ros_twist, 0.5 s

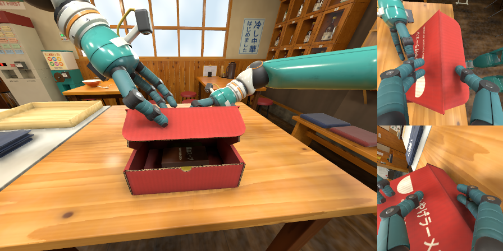R 520 -65 91, -8 83 -55, 52 -44 -73, 66, tips 0 -42 145, 12 40 146, -12 42 146. L 426 -1 176, -13 -62 -78, -99 14 5, 60, tips 0 39 145, 12 -38 146, -12 -38 146. Base. Head -9 29. Camera 198 -13 265, 87 -13 -48, -15 -99 0

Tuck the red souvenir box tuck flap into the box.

right_twist: {linear: {x: 0.000, y: 0.000, z: 0.000}, angular: {x: 0.00, y: 0.00, z: 0.00}}
right_gripper: {position: 0.066}
right_thumb: {thumb_x: 0.000, thumb_y: -0.003, thumb_z: -0.003}
right_index: {index_x: 0.000, index_y: 0.000, index_z: 0.000}
right_middle: {middle_x: 0.000, middle_y: -0.002, middle_z: 0.001}
left_twist: {linear: {x: 0.005, y: -0.002, z: -0.085}, angular: {x: -0.04, y: -0.49, z: -0.01}}
left_gripper: {position: 0.060}
left_thumb: {thumb_x: 0.000, thumb_y: 0.000, thumb_z: 0.000}
left_index: {index_x: 0.000, index_y: 0.000, index_z: 0.000}
left_middle: {middle_x: 0.000, middle_y: 0.000, middle_z: 0.000}
cmd_vel: {linear: {x: 0.000, y: 0.000}, angular: {z: 0.000}}
head: {pan: 0.00, tilt: 0.00}
